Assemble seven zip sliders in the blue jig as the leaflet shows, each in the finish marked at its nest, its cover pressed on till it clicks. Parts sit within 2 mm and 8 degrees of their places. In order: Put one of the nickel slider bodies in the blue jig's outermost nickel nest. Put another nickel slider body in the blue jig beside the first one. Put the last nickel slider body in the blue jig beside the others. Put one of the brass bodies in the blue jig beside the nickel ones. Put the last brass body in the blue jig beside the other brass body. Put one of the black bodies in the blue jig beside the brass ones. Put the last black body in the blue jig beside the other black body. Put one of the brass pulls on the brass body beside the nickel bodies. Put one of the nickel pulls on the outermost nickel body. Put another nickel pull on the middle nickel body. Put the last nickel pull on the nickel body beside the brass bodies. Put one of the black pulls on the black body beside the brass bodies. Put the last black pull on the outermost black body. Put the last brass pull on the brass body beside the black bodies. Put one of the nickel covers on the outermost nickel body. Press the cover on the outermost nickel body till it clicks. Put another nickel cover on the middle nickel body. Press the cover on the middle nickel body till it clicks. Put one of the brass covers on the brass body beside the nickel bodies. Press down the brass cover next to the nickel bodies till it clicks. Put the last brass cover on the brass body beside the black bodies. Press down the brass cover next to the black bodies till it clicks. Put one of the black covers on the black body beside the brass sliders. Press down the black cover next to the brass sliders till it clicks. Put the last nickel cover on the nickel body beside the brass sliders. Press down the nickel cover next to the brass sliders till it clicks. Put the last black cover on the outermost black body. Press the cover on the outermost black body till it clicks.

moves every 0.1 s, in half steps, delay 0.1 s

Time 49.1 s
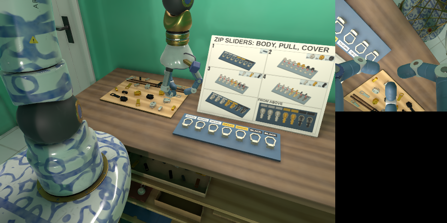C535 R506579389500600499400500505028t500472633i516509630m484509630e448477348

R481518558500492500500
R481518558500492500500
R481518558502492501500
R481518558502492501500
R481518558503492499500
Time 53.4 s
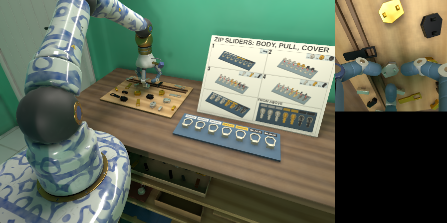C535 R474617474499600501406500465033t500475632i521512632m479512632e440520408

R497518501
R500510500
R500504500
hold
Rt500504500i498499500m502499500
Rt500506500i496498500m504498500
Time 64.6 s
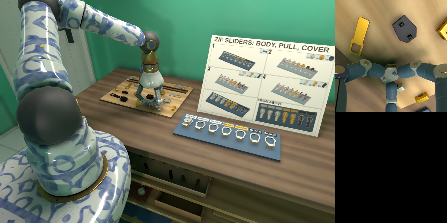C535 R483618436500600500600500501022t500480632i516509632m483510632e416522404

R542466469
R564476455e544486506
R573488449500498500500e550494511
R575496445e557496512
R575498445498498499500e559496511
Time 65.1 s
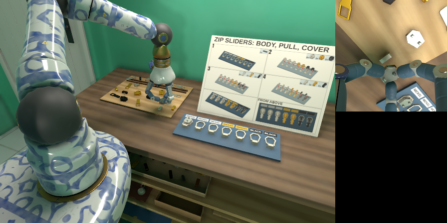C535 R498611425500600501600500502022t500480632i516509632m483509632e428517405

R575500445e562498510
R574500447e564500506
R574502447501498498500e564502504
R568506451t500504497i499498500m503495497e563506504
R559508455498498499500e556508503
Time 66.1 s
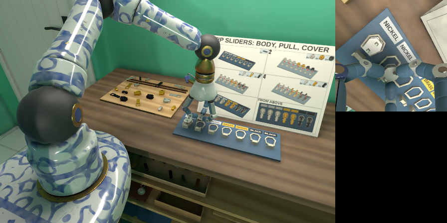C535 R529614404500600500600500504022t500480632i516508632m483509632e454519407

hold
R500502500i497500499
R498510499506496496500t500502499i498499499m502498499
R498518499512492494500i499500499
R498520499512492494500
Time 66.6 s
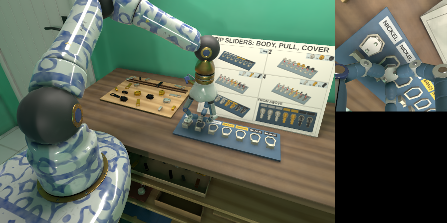C535 R529615404502600502600498506022t500481632i516509632m483509632e454519407

R498520499509494495500i499499499
R498514499t500503498m503497498
R500510500
hold
Rt500502499m502498498
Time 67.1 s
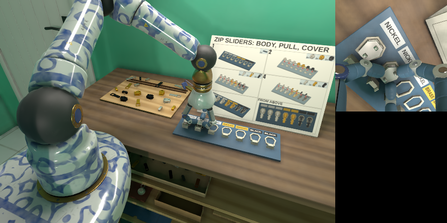C535 R528620404504600509599495510022t500481632i516509632m483509633e455518406

R500500500t500501500i499500500m501499500
Rt500499500i501500500m499500500
Rt500498500i501501500m499501500
Rt500497500i502502500m498501500
Rt500497500i503502500m497502500
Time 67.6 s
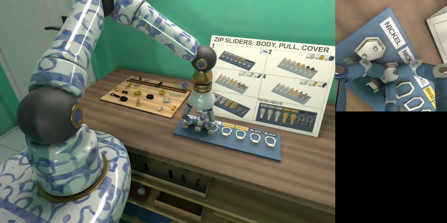C535 R528620404505600509599495510023t500480632i516509632m482510633e455518406

Ri503502500m496502500
hold
Rm497501501
Rm497501501
Rm497501501
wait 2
R501492498m497500501
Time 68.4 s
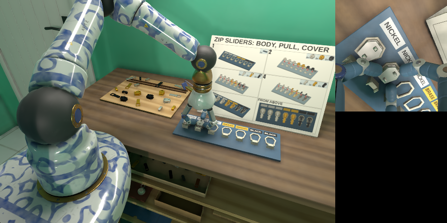C535 R528620404505600509599495510031t500477632i520511632m479512632e455518406

R500484500
R496474503500498500500i501500500m500499500
R491468509500492500500t500499500m502500499
R479470525500476500500e474484494
R469478541499458497500t500499501e467486495
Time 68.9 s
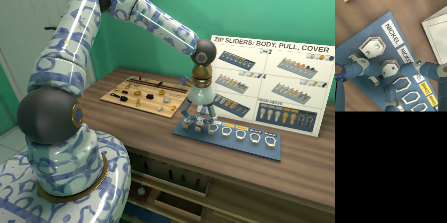C535 R528614405505599509599494512032t500477632i520511632m477512633e453515404

R464486547499448497500i501501500m501500500e470486492
R461492548498442499500e475486492
R461496548496438498500e477490493
R463498549497438496500e478492494
R463500549498438499500e482494496
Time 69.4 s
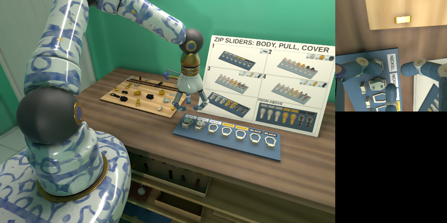C535 R518611417502600509581493559033t500476633i521512632m479512632e444511402

R461500548496440498500
R460500550496440498500
R460500550496438498500
R463502549496438500500e486504502
R463502549496440500500e486508506
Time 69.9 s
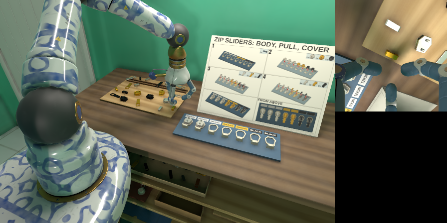C535 R507611431500600506533494594033t500476633i521512632m479512632e440509401

R465502545495440497500e489506504
R469504541495442497500e492506503
R475504533496450500500e496508505
R483504521496462500500
R490502511498478499500
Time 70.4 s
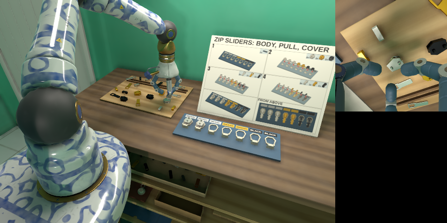C535 R497612443499600500475500597033t500476633i521512632m479512632e437512403

hold
hold
hold
R501512498
R501526498
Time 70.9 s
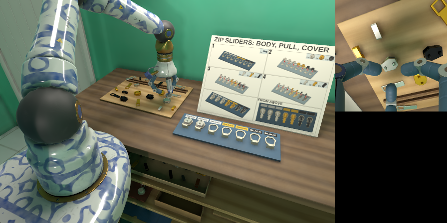C535 R496612444500600500469500595033t500476633i521512632m479512632e437512403

R503532499502500501500
R501530498
R501522498
R500514500
hold
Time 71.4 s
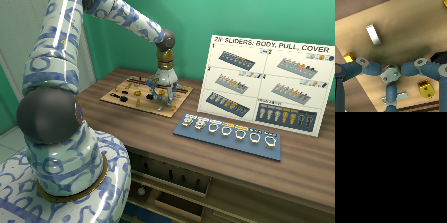C535 R496620443499600500469499595033t500476633i521512632m479512632e438515405

hold
R500500500t500503499i498499500m502499500
Rt500505499i496498500m504498500
Rt500505500m504498500
Ri496498500m504498500
Rt500503500i496498500m504497500
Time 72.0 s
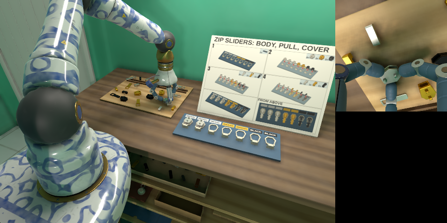C535 R496621444499600501469499595025t500480632i518511632m482510632e439515405

Rt500499500i500499500m500499500
Rt500501499i498498499m503498498
Rt500502498i496498497m505497496
Rm504498497
Rt500503499i496498498m504497498
Rt500502499i498499499m503498499
hold
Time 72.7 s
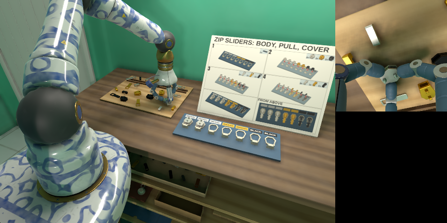C535 R496621444499600501469499595022t500481632i516509632m484510632e439515405

hold
R500492500
R500484500
R504472497500502500500e492490494
R509462491500508500500
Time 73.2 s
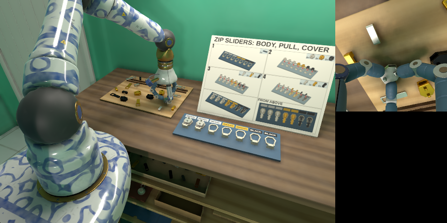C535 R496619444499600501469499595022t500481632i516509632m484510632e438514405

R524464474500524500500
R541472456500542500500
R550484446500552500500m502497498
R551492445500558500500t500503498i498498499e519504502
R553496446499560502500i497498499m503497498e521512508
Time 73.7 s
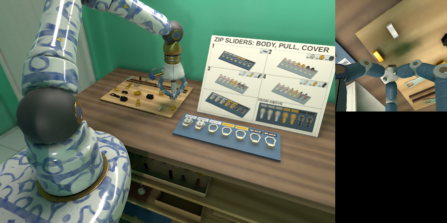C535 R505611435500600501497499600022t500481632i516509632m484509632e440510402

R553500446497560501500
R553500446498560499500
R551498445498560499500
R552500443498560499500
R553502446500558500500e534518508
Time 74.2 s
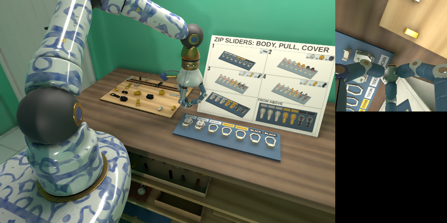C535 R519610420499600500553500585021t500480632i516509632m484509632e448513404

R553502446500558500500e536520508
R550504446498560499500e539520507
R547508449499560497500e539522506
R541510456501558498500e535524506
R532512466500548500500
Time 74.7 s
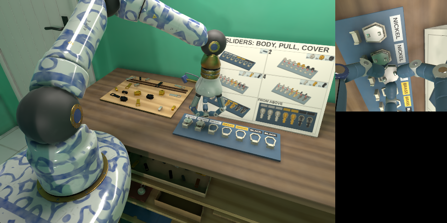C535 R534612405500600500591500542021t500480632i516509632m484509632e459518406

R522512477498536499500
R511506490498520499500
R504502497501506498500
Rt500504498i498497498m502497499
R498498499500500500500
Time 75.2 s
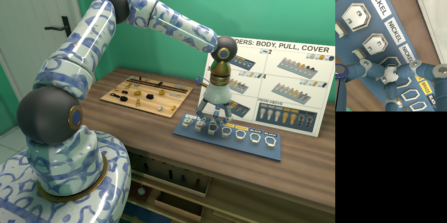C535 R539614399500600500599500514021t500480632i516509632m484509632e464522406

hold
R500500500502500501500t500502499i499499499m501498500
R500506500513500506500
R501512498523500511500t500503498m501498499
R502516496526502510500
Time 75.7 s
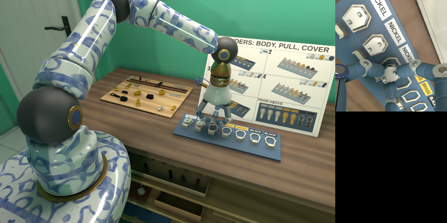C535 R539615400497600506599503514022t500480633i516508632m484509633e468520404

R501516498524502509500i498498499m502497498
R500514500515500505500t500504498
R501512498i497498498m503497498
R499510497
R500506500
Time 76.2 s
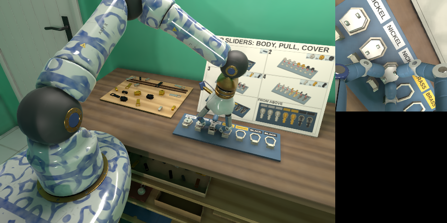C535 R539619400491598520599506514021t500481633i516508632m484509632e474519401

R500504500t500503498
Ri498499498m501497499
Rt500501500i499500500m500499500
Rt500499500i501500500m499500500
Rt500498500i501501500m499501500
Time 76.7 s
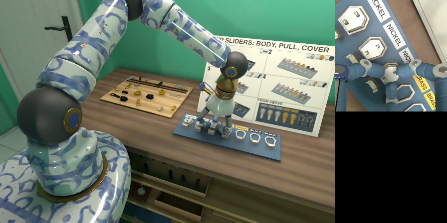C535 R539619399492598520599506514021t500481632i516508632m485509632e475519401

Rt500497500i502501500m498501500
Rt500497500i503502500m497501500
Rt500497500i503502500m495501500
hold
Rm495501500
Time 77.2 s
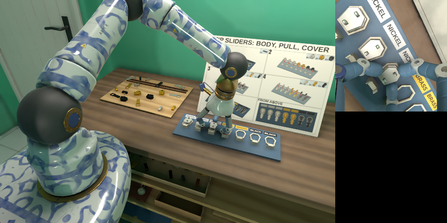C535 R539620400491598520599506514028t500477632i519510632m483511631e475519401

Rm496500501
Ri501500500m496500501
hold
Rm497499501
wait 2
R499490497m497498501e495500502
R497476501e488494501
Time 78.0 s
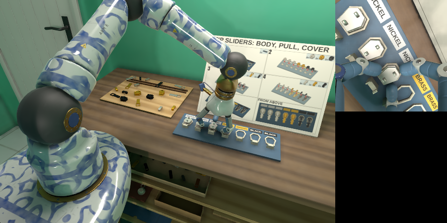C535 R539619400491598520599506514032t500476632i521511632m480513632e475519401

R486464511500496500500
R471460524501490498500i500501500m500500501
R449470542500478496500m501501500
R430484557500466496500e432476507
R423494563500462496500e429484508
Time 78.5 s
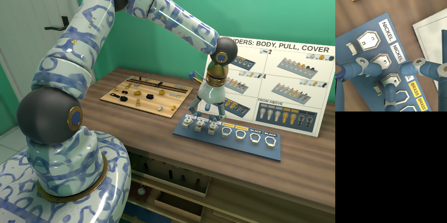C535 R530611407491598519596503526032t500476632i521511632m478512633e465514401

R423498563498462495500e431486505
R423498563498462495500e433488501
R423498563498462495500e436492500
R425500564498464495500e436496498
R425500564498464495500e439498497
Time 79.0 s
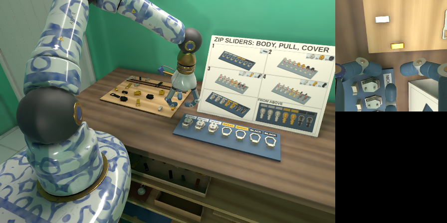C535 R506611426491599514578498562032t500476632i521511632m479512632e442510402

R423500563498462495500e442500496
R422500565498462495500e444504495
R422500565496462494500e446508496
R424500566496462494500e450510498
R425500564496464494500e453514500
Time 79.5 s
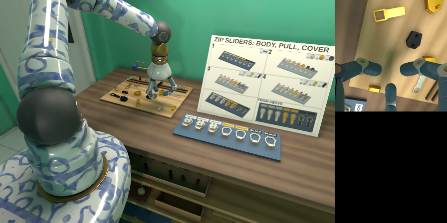C535 R485611444494599508551497586032t500476632i521511632m479512632e427511401

R426500562496464494500e456518499
R428502558495464493500
R436504554495464493500
R451504541496470494500
R466504528497476496500
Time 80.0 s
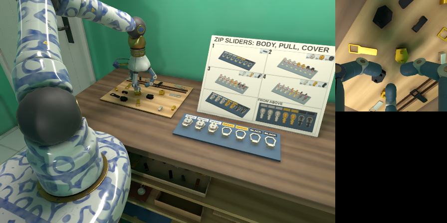C535 R467611457498600502522499598032t500476632i521511632m479512632e418516401

R481502515
R496502505500496500500
hold
hold
R500512500
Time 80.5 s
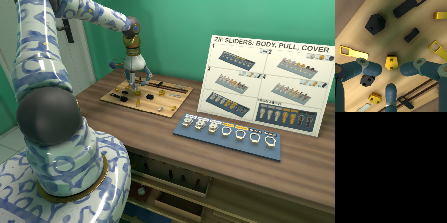C535 R464612460500600500513500599032t500476632i521511632m479512632e417518402

R500524500
R502530501e497520512
R502530501
R500524500
R500516500
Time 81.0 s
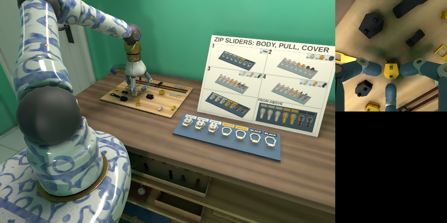C535 R464619460499600500513500599032t500476632i521511632m479512632e416521404

hold
hold
Rt500503500i498499500m502499500
Rt500505500i496498500m504498500
Rm504498500
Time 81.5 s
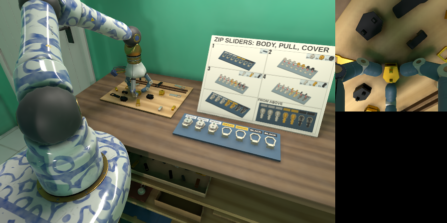C535 R464620460499600501514500599028t500478632i519511632m480511632e416522404

Rt500504500i496498500m504498500
Rt500503500i496498500m504498500
Rt500499500i499500500m501500500
Rt500501499i497498498m503498498
Rt500502498i496498497m504498497
Rt500503498i495497497m505497497
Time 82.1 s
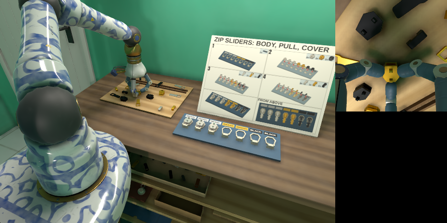C535 R464620460499600501514500599022t500481632i516509632m484509632e416522404

hold
Rt500502499i497498498m503499499
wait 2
R500492500
R501482498
R511466492
R525458481500496500500
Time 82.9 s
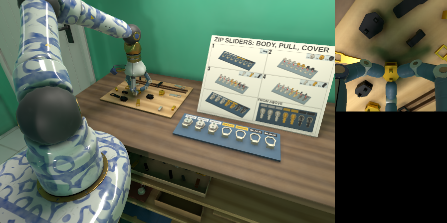C535 R464618460500600501513500599022t500480632i516510632m484509632e416521404

R549466464500488500500
R570478447498482499500i497497498m502498499e531470491
R579490438498480499500e538476496
R580496436500480500500t500503499i497496498e544478497
R581498437500480500500t500503498i496496497m503498498e550480497
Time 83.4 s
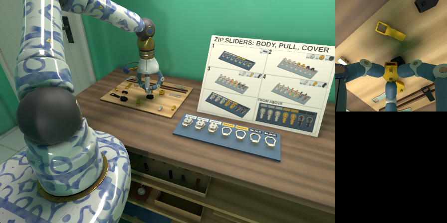C535 R483611446500600501497499600022t500480633i516509632m484509632e426511401

R580500439498478499500t500504498e552482498
R580500439498478499500e555486497
R579500438498480499500e555488496
R580498436500480500500e558490495
R580498436500480500500
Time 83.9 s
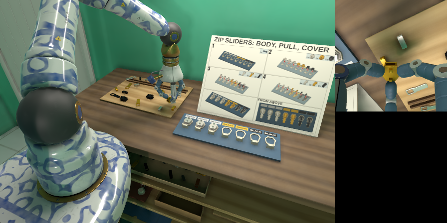C535 R504611430499600501479499598022t500480633i516509632m484509632e439508400

R580500436498480499500
R580500439498478499500
R581498439501478498500e562502492
R581498439501480498500
R579500438498480499500i496496497m502498499
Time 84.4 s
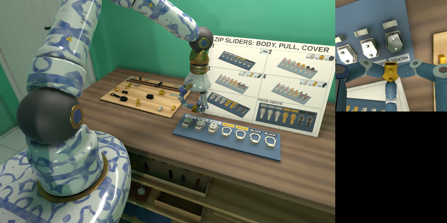C535 R527611413499600501459499591022t500480633i516509632m484509632e457506397

R579502438498480499500
R573504444501480498500e562512486
R564508451501480498500e555516487
R550512462501482498500e545514489
R535512473500486500500
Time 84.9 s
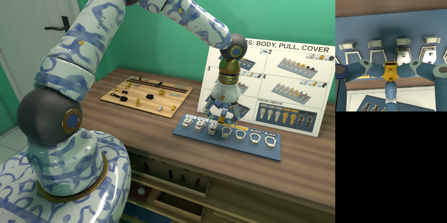C535 R547612398499600501442499582022t500480633i516509632m484509632e475509393

R518508486i497496498m501498500
Rt500503498i498497498m500499500
R500498500499500497500
hold
R500500500501500498500
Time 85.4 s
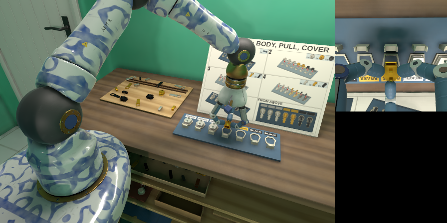C535 R550614395500600500439500579022t500480632i517509632m484508633e480511392

R498508499507500495500
R498518499512500493500
R499520497512500493500
R501518498509500495500
R500512500505500498500t500503498i497496498m502499499
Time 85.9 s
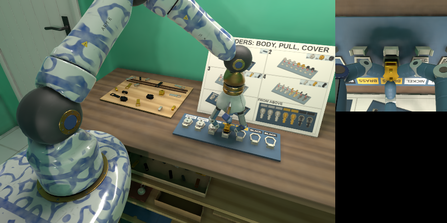C535 R550618395505600508438496579022t500481632i517509632m484508633e480509390

R500508500i497497498m501500499
hold
R500502500t500502499i498497499
Rt500501500i499499500
R500502500t500499501i501500500m500500501
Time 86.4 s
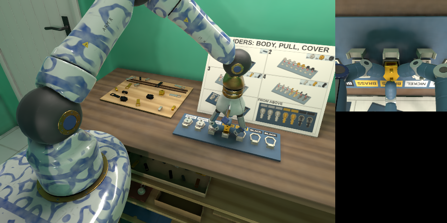C535 R550619395505599510438495579022t500481632i517509633m484509632e481509389

Rt500498500m498500500
Rt500497500i502501499m497501500
Rt500496500i503502500m496502500
Ri503502500m496503500
hold
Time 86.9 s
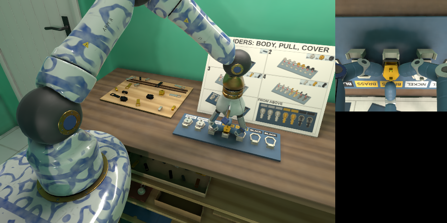C535 R550619395505599510438495579029t500477632i519511632m481510633e481509389

Ri501501500
hold
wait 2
R500488500
R496474503
R482466514
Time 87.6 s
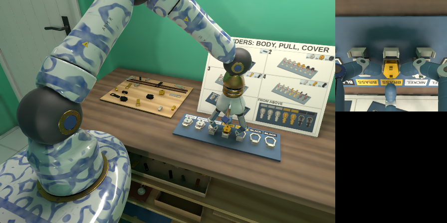C535 R550617395505599510439495579032t500476633i521512633m479512633e480507388

R465464527500498500500
R444472546497496501500e443480512
R427486560496496503500e435488520
R420496566496496503500e436490518
R420498566496496503500e439494517
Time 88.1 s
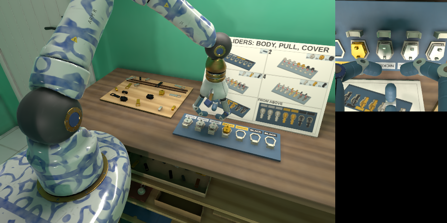C535 R533611408504600508436496577032t500476633i521512633m479512633e465502391

R423500567496494503500e441498516
R424500570496494503500e444502515
R427500574496496503500e447508517
R431500578497496501500e453514519
R438500583497494501500e458520522
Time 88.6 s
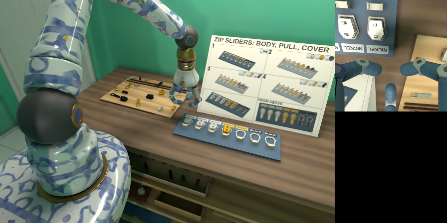C535 R514611426503600505433498574032t500476633i521512633m479512633e452503395

R441500585496494503500e464526525
R444500588498496504500e470530525
R447500588499496502500
R450502580497494501500
R455504571497494501500
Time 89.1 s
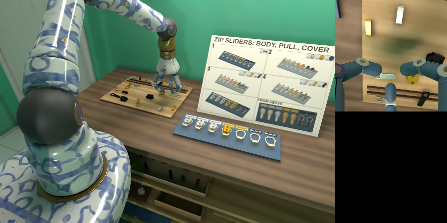C535 R497611452501600501429500571032t500476633i521512633m479512633e441512403

R463506558499496502500
R476506540501496503500
R488504521
hold
hold
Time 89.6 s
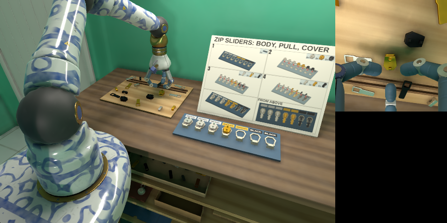C535 R490612461500600500427500569032t500476633i521512633m479512633e440517406

hold
R503512499
R504524497
R504530497e497516510
R503528499
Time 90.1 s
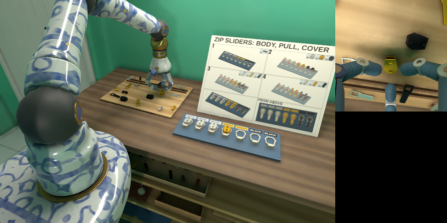C535 R491616461500600500427500569032t500476633i521512633m479512633e440518407

R502522501
R501514498
R501506498
hold
hold
